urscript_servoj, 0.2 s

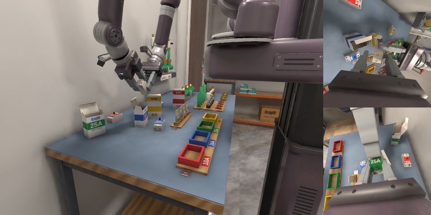R joints -5 35 31 100 81 45 19, 407 -4 1010, -1 70 -71, 100 1 0, 31. L joints 1 36 20 109 75 47 110, 407 38 1034, 0 -71 -71, 2 -71 71, 50. Torso joints 839. Base. Camera 56 609 1121, 39 -88 -28, -91 -41 0
servoj([-0.0799, 0.6122, 0.5406, 1.7531, 1.4085, 0.7932, 0.3324]) # right
rq_move(172) # right
servoj([0.0202, 0.6362, 0.3550, 1.9062, 1.3160, 0.8187, 1.9228]) # left
rq_move(121) # left
set_torso([0.839])
set_base([0.000, 0.000, 0.0000])

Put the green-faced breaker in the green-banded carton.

servoj([-0.0793, 0.6138, 0.5391, 1.7521, 1.4057, 0.7938, 0.3355]) # right
rq_move(185) # right
servoj([0.0197, 0.6383, 0.3556, 1.9047, 1.3165, 0.8185, 1.9224]) # left
rq_move(199) # left
